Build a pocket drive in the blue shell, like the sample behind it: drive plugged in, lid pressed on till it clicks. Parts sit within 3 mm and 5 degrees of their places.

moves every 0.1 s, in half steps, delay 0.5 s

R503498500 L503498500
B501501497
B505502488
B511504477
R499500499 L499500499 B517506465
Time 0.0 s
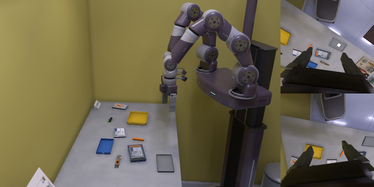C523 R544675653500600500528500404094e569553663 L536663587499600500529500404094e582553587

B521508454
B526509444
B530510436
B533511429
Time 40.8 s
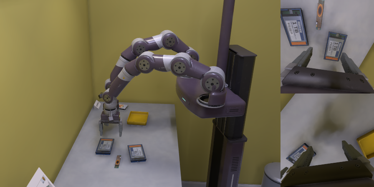C523 R459712636500600499552501585094e500598642 L462705591499600500400499506094e510596579

hold
hold
hold
hold
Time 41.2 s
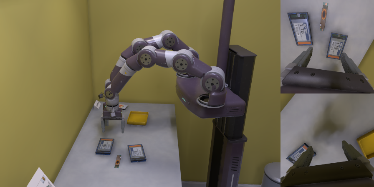C523 R459712636500600499552501585094e500598642 L464702591500600500400500506094e510594578

hold
hold
hold
hold
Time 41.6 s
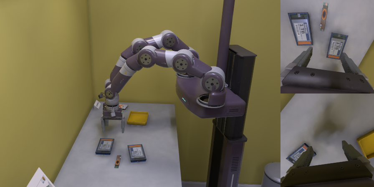C523 R459712636500600499552501585094e500598642 L464702591500600500400500506094e510594579

hold
hold
hold
hold
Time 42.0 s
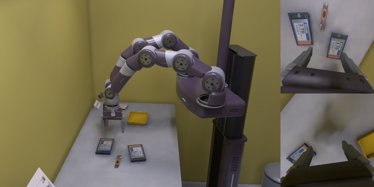C523 R459712636500600499552501585094e500598642 L464702591500600500400500506094e510594579

done
